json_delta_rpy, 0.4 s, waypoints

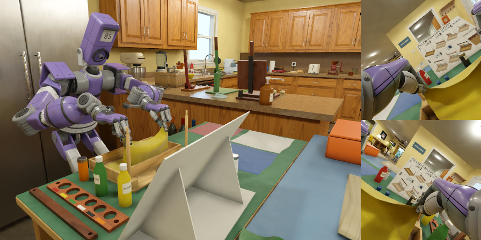R 714 -267 131, 50 1 -87, 87 0 50, 0, tips 15 40 125, 24 49 125, 7 50 126, -10 43 56. L 712 -59 131, 50 1 -87, -87 -1 -50, 0, tips 17 -40 126, 20 -51 126, 7 -45 63, -10 -43 55. Base. Camera 1345 -767 424, -60 76 -26, 79 62 1

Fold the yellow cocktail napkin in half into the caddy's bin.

{"right": {"position": {"x": 6.4, "y": -0.1, "z": -14.3}, "rotation": {"roll": 0.0, "pitch": -0.1, "yaw": 0.0}, "thumb": {"thumb_x": 1.2, "thumb_y": 15.1, "thumb_z": -5.4}, "index": {"index_x": -2.5, "index_y": -6.6, "index_z": -2.6}, "middle": {"middle_x": -1.2, "middle_y": -7.4, "middle_z": -3.9}, "ring": {"ring_x": 0.0, "ring_y": 0.0, "ring_z": -0.1}}, "left": {"position": {"x": 6.5, "y": 0.1, "z": -14.5}, "rotation": {"roll": -0.1, "pitch": -0.1, "yaw": 0.0}, "thumb": {"thumb_x": -0.5, "thumb_y": -17.4, "thumb_z": -6.0}, "index": {"index_x": -0.8, "index_y": 14.6, "index_z": -5.7}, "middle": {"middle_x": 0.0, "middle_y": 0.2, "middle_z": 0.2}, "ring": {"ring_x": 0.0, "ring_y": 0.2, "ring_z": 0.2}}, "base": {"forward": -0.1, "left": 0.0, "turn_left": 0.0}}
